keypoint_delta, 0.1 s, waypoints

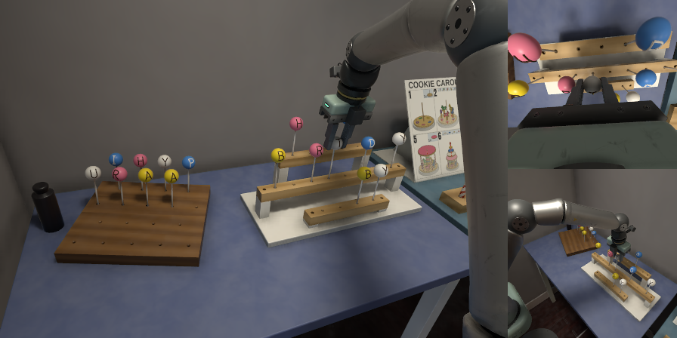R 220 350 706, -6 99 12, 94 1 35, 32. Base. Camera 543, 3 52 85, 100 -6 0

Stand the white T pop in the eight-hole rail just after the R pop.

R500513500504501501496501499 B500500500
